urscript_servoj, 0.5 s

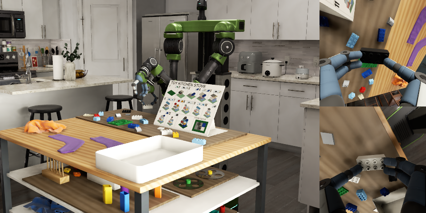R joints -20 -5 138 149 103 36, 409 -162 957, 0 0 -100, -85 53 0, 44, tips 0 -31 130, 12 30 131, -12 30 131. L joints -35 29 103 140 84 28, 625 -24 1059, 32 13 -94, 93 13 34, 43, tips 0 31 130, 12 -30 131, -12 -30 131. Torso joints 610. Base. Camera 2240 1680 1410, -72 -68 -18, -69 73 0
servoj([-0.3486, -0.0797, 2.4013, 2.5927, 1.8055, 0.6327]) # right
rq_move(167) # right
set_thumb([0.000, -0.031, 0.130]) # right
set_index([0.012, 0.030, 0.131]) # right
set_middle([-0.012, 0.030, 0.131]) # right
servoj([-0.6080, 0.5080, 1.8046, 2.4505, 1.4722, 0.4868]) # left
rq_move(167) # left
set_thumb([0.000, 0.031, 0.130]) # left
set_index([0.012, -0.030, 0.131]) # left
set_middle([-0.012, -0.030, 0.131]) # left
set_torso([0.610])
set_base([0.000, 0.000, 0.0000])

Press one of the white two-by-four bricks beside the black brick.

servoj([-0.3490, -0.0803, 2.4027, 2.5929, 1.8063, 0.6329]) # right
rq_move(197) # right
set_thumb([0.000, -0.022, 0.126]) # right
set_index([0.012, 0.023, 0.128]) # right
set_middle([-0.012, 0.023, 0.128]) # right
servoj([-0.6013, 0.7218, 1.1805, 2.7069, 1.2931, 0.6055]) # left
rq_move(197) # left
set_thumb([0.000, 0.022, 0.126]) # left
set_index([0.012, -0.021, 0.128]) # left
set_middle([-0.012, -0.021, 0.128]) # left
set_base([0.000, 0.000, -0.0001])
